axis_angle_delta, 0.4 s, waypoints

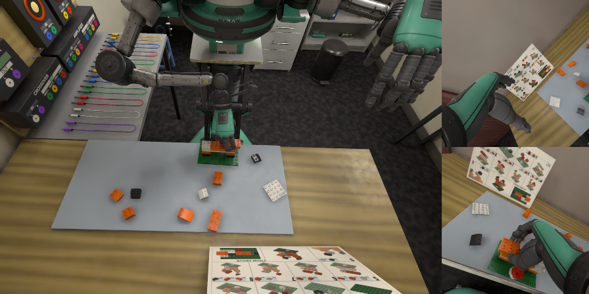R 360 29 103, 4 21 -98, 100 -6 3, 26, tips 13 25 124, 25 64 125, 6 66 124, -10 43 56, -22 42 51. L 457 261 487, 0 0 -100, -97 25 0, 96, tips 15 12 123, 21 -106 124, 4 -106 125, -13 -107 122, -28 -104 102. Base. Camera 773 -18 739, -53 1 -85, -3 100 3

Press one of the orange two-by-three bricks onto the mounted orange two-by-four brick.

right position: -0.1 -0.1 -1.3; rotation: -0.70 0.69 -0.19 0.4; gripper: 1.1; thumb: 0.4 2.9 -1.0; index: -0.2 -1.4 -0.5; middle: -0.1 -1.2 -0.5; ring: 0.0 0.0 0.0; little: 0.0 0.0 0.0
left position: 0.1 0.0 -0.1; rotation: -0.03 0.99 0.10 0.1
base: 0.0 0.0 0.0
